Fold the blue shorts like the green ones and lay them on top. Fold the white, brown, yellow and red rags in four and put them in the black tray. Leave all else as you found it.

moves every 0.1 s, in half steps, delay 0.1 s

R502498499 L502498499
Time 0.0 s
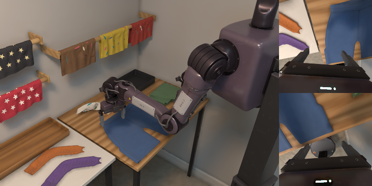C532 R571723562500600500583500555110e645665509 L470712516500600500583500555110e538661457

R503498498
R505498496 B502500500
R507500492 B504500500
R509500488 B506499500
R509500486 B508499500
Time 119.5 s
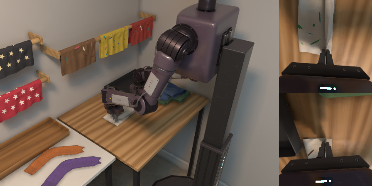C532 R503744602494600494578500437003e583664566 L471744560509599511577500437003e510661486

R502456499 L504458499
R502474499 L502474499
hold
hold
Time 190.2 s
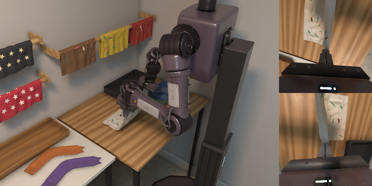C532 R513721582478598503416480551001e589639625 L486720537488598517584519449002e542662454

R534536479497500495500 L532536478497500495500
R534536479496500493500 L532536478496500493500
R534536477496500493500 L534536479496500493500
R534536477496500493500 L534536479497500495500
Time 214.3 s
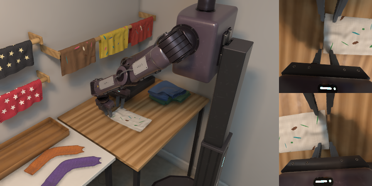C532 R475747596491597480419505558026e542636593 L459747574517597516581495442026e491641510

hold
L505494495
R508494498
L503496497
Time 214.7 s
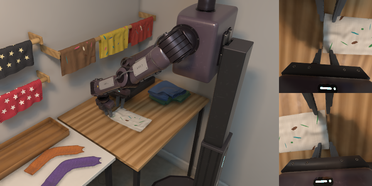C532 R475747596491597480419505558026e542636593 L459747574517597516581496442026e491642509

R508500500 L506502500
R509504502 L507510502
R511502501 L509514502
R511500501 L509512502
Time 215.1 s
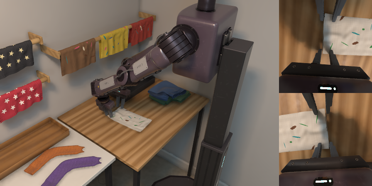C532 R475748597491597480419505558026e541635592 L459748575517597516581495442026e492640512

L508508498
L507500496
R505498497
hold
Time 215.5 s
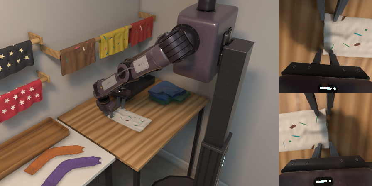C532 R476749597491597480419504558026e541635593 L460750576517597516581495442026e492638515

L507498494
R506496499
R506498499
R506498499500500500497 L507500494500500502497
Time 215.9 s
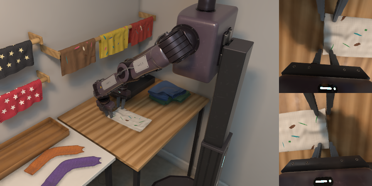C532 R475749597491597480419505558026e541636592 L460750576517597515581495442026e492638515

R507496496
R507496496 L508498492502500500500
R507498496500500500490 L508498492502500500494
L508500492500500500491
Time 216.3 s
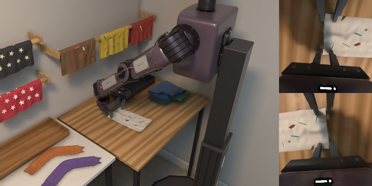C532 R476750597491597480419505558024e541636592 L460750576516597516581496441026e492638515

R509496496
R509498496500500500496 L508500492500500500494
R507498496
R509500496500500500494 L506500492500498500494
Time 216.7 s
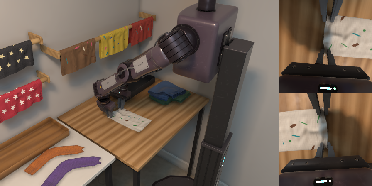C532 R476750597491597479419505558013e542636592 L461750575517597516581496441011e492638514

R509500496500500500494 L508500492500498500494
R511500495 L508500490
L508500490
R511498495500500500495 L508500492
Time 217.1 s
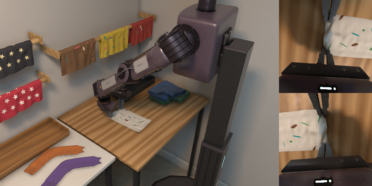C532 R476750597491597479419505558004e542636592 L461750575517597516581496442007e492639513

hold
L506502492
hold
R508500498
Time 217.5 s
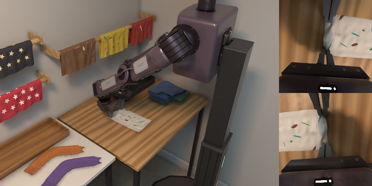C532 R477750596491597479419505558002e541636592 L461750575517597516581496442007e492639513

hold
hold
R490484517506502509500 L501496489501498504500
R503482503506502507500e544524543 L511490485
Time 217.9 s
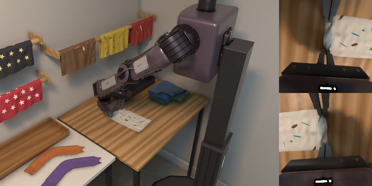C532 R477750596491597479419505558002e542636592 L461750575517597516581496442007e492639513

R538488472500498500500e563532556 L525484484503500503500
R544482469500498502500e573530554 L531476482506502507500
R533470475504498507500e566522543 L532470480506500509500
R524466480507498511500e558514533 L530468480506500509500
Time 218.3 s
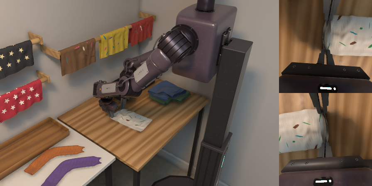C532 R480747595488598482419500558002e556643604 L464747572513598518581500442007e495650498

R522468480507500511500 L527470483506500509500
R522470482504500509500 L525472484506500507500
R524470482504498509500 L527472483506500507500
R525470484506498509500 L527470483506498509500
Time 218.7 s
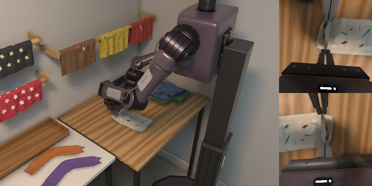C532 R486740590481597487419492558002e570646611 L470741568506597523581508442007e499656483

R526468481506500509500 L529470483506498509500
R526464481507500511500 L528466481506500509500
R528466481506498509500 L528466481506500509500
R526468481506498509500 L528468481506500509500
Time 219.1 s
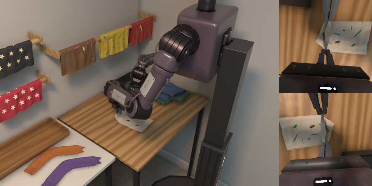C532 R491733587474596492419483557002e580647616 L476734564499596527581517444007e503658472

R527472483506500509500 L526472481506500509500
R527476483506500509500 L527476483506498509500
R528486481506498509500 L529486483506498509500
R526496481506498509500 L528498481506500509500
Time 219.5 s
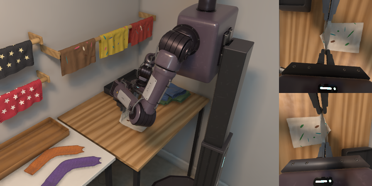C532 R497727583468595496420475555002e589646619 L482727560493595532580525445007e506658461

R526508481507500511500 L528508481507500511500
R525518484507500513500 L527516483509500510500
R527526483507498511500 L527524483509500510500
R527528483507498511500 L528530481507498511500
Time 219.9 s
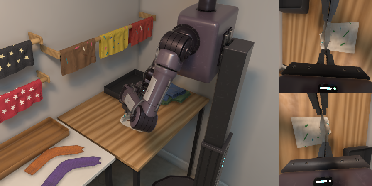C532 R503729579461592500422466553002e595645620 L488729557486592537578533447007e506656451

R527530483507500511500 L528530481507498511500
R527530483507500513500 L526530481507500511500
R526528481507498513500 L526528481507500511500
R526526481507498511500 L526526481507498511500
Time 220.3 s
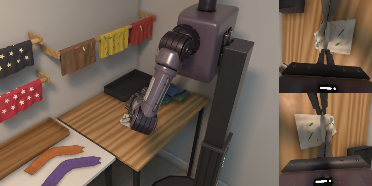C532 R509735575453588505425458551002e598645620 L494736553478589541575542449007e506653446

R526524481507500511500 L527524483509498510500
R527524483507500513500 L529524483509498512500
R525522485507500511500 L526522481507498513500
R521518486507500511500 L523518484506498509500
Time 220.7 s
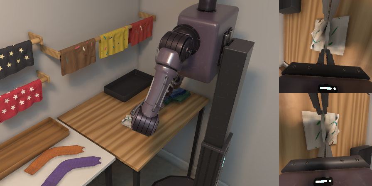C532 R514741571446584509428449547002e599647618 L500742548471584546572551453007e508653444

R517516487506500509500 L517516487504500507500
R512512491503498505500 L514512490503500505500
R509506494503500503500e493502498 L509508494503500503500
hold
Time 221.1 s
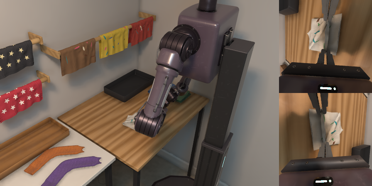C532 R518745569441580511431443545002e599649615 L504745546466580549569557455007e511654444

L502500500
hold
hold
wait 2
L500502502
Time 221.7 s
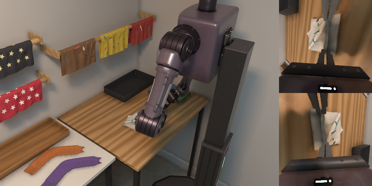C532 R519745568441580512432442545002e598650615 L504746545466580549569557455007e511655444

hold
L500500502
hold
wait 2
R505506497 L505502497
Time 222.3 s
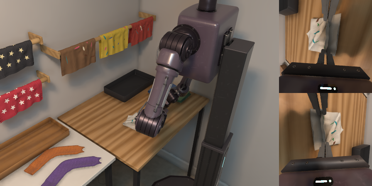C532 R519745568441580512432442545002e598650615 L504746546466580549569557455007e511655445

R511512493 L511506493
R514512490 L512508491
R512510491500498500511 L512506491500500500506
R509504494
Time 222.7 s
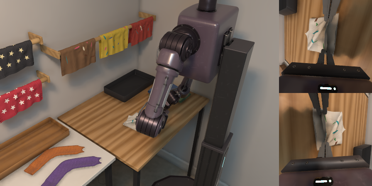C532 R520747567441580512432442545002e598650614 L505747545465580549569557455007e512655445

R505498497500500500520 L503496497500500500515
R503494497 L501492498
R503490497500500500521 L505490497500500502517
R511490493 L511490493
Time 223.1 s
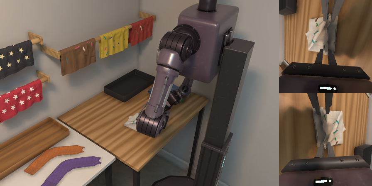C532 R521747567441580512432442545019e598651614 L506747544466580549569557455022e512655444

R515488492 L513486493500500500500
R516474490 L516474490
R518462489 L517462487
R512452491 L514452490
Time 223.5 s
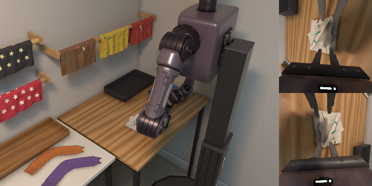C532 R524744565441580512431443544026e600650615 L509743543465580549569557455027e512654442

R507450496 L507450496
R503468497 L502470500
L500490500
hold
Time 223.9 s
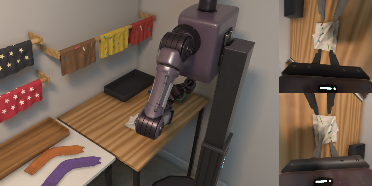C532 R526735564441580512431443544026e602647618 L510734542465580549569557455027e511651438

hold
R498498500498506499500 L499498496500500498500
R494498501497510497500 L496496493497500497500
R490498500496516493500 L489494488497500497500
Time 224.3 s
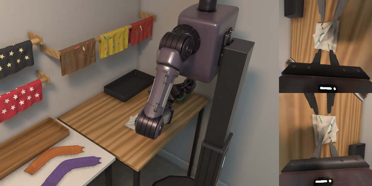C532 R525735564442580512432443546026e602647618 L510734541466580549569557455027e511651438

R488498503494522491500 L484492485497500495500
R488498503491524490500 L482492486496500493500
R486496503491522490500 L482492486496500493500
R486498503493522489500 L482494486496500493500
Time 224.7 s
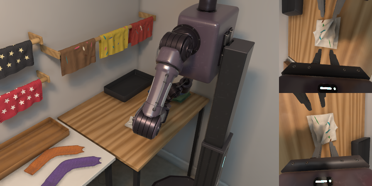C532 R522734565449584517436450559026e602649615 L507733539469583547571553454027e508648435

R486498503493522489500 L483494488496502493500
R486498501491522490500 L480494486497502495500
R486498501491524490500 L480492486495500495500
R486498503493524489500 L481494488494500493500
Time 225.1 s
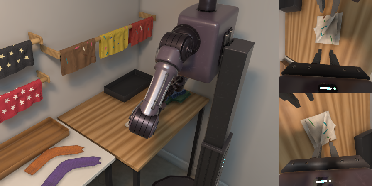C532 R519734566459589519444459572026e603653610 L502732536474586544573548452027e505644432

R486498503493522489500 L478494487496500493497
R486498503493522489500 L478494487496500493500
R486498503493522489500 L478496487496500493497e483486496
R486500501491524490500 L479496489496500493500
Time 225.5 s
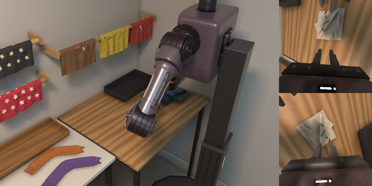C532 R515734566471593520454468583026e604657602 L497730533478589541576542450027e503641430

R486500501491524490497 L476496487497500495500
R484498504494522491500 L478498487495502495500
R484498504494522491497 L479498489494502493500
R486500503492524492497 L477498491494500491500
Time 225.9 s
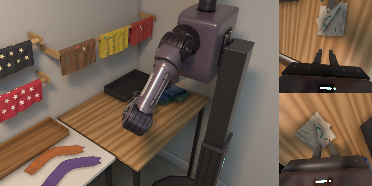C532 R511734567482596519468476592026e603662591 L492730530483591538577537448024e500639429

R486502501490524494500 L477500489493500487500
R486506501490522494500 L475500490493502487500
R484510504490522494500 L473498490491502488500
R483512504489524497500 L473498490491500488500
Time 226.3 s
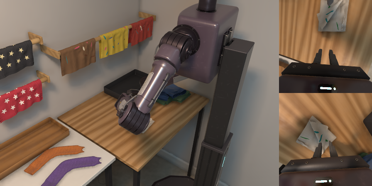C532 R508735568491599514484484597023e599664582 L485730528491594534580527446024e497638431

R484514502489524497500 L473498490491500488500
R484516502491522496500 L473500492491502488500
R484516502491522496500 L471500493491502488500
R486516501491522496500 L473498492493500489500
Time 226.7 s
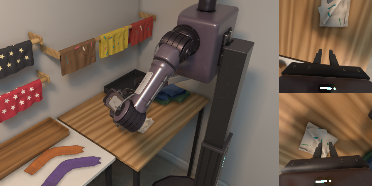C532 R503738568496600507501493600023e594665573 L479730526500596527581516444024e493639436

R488514501491518496500 L476496494494500491500
R492510500493512498500 L484498496494500491500
R496506499496508499500 L491498498
R499502502500506500500 L498498499498500499500
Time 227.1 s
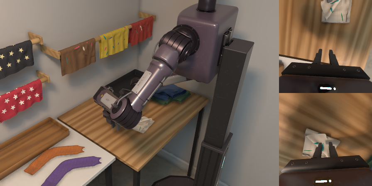C532 R500742568500600501515499599023e588665568 L473730524508597522582506443024e490640441

hold
hold
hold
hold
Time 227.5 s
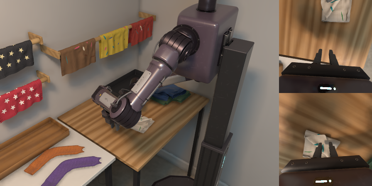C532 R500742568500600501518499598023e588665568 L472730524508597521582505443024e490640441

hold
R502498501
R503498503
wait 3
R504504501
R507514502
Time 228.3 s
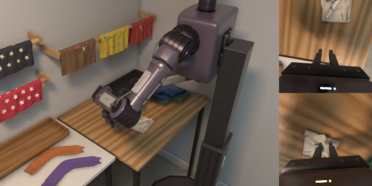C532 R500742569500600501518499598023e588665568 L472730524508597521582505443024e490640441

R509516504
R509512504
R509510504
R507508502
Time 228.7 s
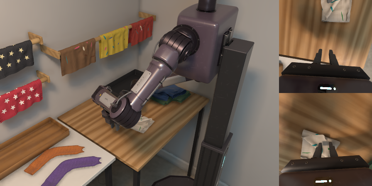C532 R501745569500600501518499598023e588665568 L472730524508597521582505443024e490640441

R505504503
hold
hold
R502500500
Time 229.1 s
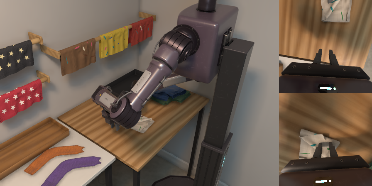C532 R502747570500600501518499598023e588665568 L472730524508597521582505443024e490640441

hold
R502502500
R502502501498500500497
R503500503
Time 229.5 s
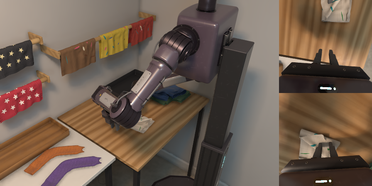C532 R502747570500600501518499598023e588665568 L472730524508597521582505443024e490640441

R503500505500500500494
hold
R503498505500500500490
R503500505
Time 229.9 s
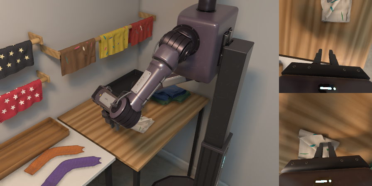C532 R502747570500600500518500598013e588665568 L472730524508597521582505443024e490640441

R503502505500500502494
R504502507500500502494
R506504507500500500495
R503504503
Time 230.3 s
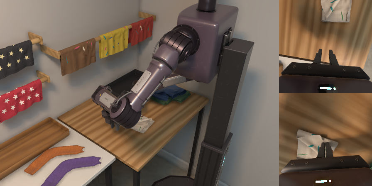C532 R502748572500600501518500598004e589665568 L472730524508597521582505443024e490640441

hold
R502502500
hold
hold
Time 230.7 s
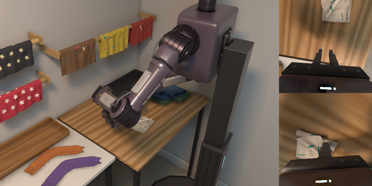C532 R502749572500600500518500598000e588665568 L472730524508597521582505443024e490640441

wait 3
R502496501500500500510
R502492501500498500524
R501492498
R502496491
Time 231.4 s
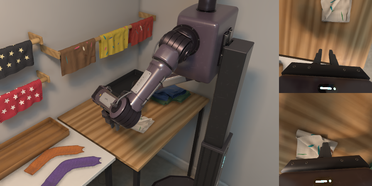C532 R502748572500600501517499599003e588665568 L472730524508597521582505443024e490640441

R501498489
R501498489
R500498494
hold
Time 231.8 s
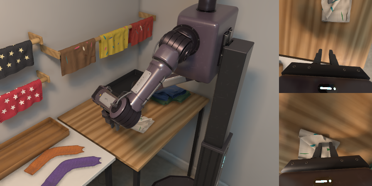C532 R502748570500600500517500599024e588665568 L472730524508597521582505443024e490640441

hold
hold
R502504500
R502508500
R502508501
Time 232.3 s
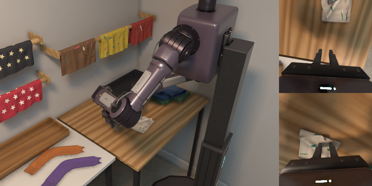C532 R502748570500600500517500599024e588665568 L472730524508597521582505443024e490640441

R502506501
R504504501
hold
R504502501
hold
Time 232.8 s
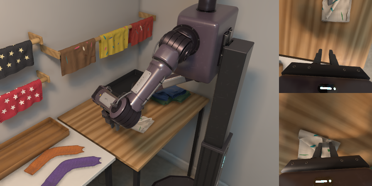C532 R502750570500600501517499599024e588665568 L472730524508597521582505443024e490640441

hold
R502502501
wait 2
R502502501498500500495
R503502503
R505502505500500500490
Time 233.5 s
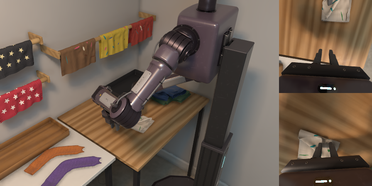C532 R502750570500600500517500599024e587665567 L472730524508597521582505443024e490640441

R503502505500500500490
R503502505500500500496
R503502505
R504502507500500500494
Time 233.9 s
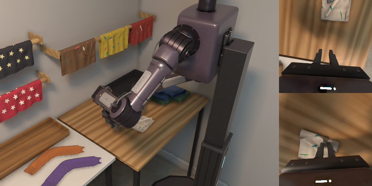C532 R502750571500600500517500599012e587665567 L472730524508597521582505443024e490640441

R504502509500500500494
R506504509
hold
R505502503
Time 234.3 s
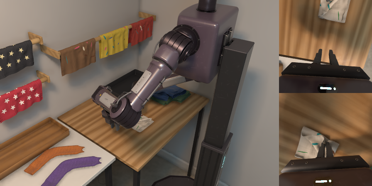C532 R502750572500600499517501599005e588665568 L472730524508597521582505443024e490640441

hold
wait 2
R506496499504498499500
R506488492506494499500
R505482488508488500500
